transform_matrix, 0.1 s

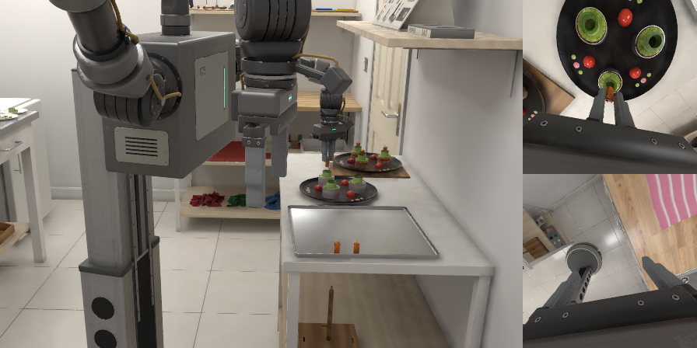R 386 -507 1302, 0 0 -100, 0 -100 0, 110. L 303 717 990, 0 0 -100, -70 -71 0, 17. Base. Camera 541 -1146 1521, -24 92 -30, 97 25 2
right matrix: 1.000 0.000 0.000 0.386 0.000 -1.000 0.000 -0.507 0.000 0.000 -1.000 1.302; gripper: 0.110
left matrix: 0.713 -0.701 -0.001 0.303 -0.701 -0.713 0.000 0.717 -0.001 0.001 -1.000 0.990; gripper: 0.017
base: 0.000 0.000 0.000

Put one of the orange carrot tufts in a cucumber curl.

left matrix: 0.714 -0.700 -0.002 0.303 -0.700 -0.714 0.001 0.717 -0.002 0.000 -1.000 0.986; gripper: 0.015
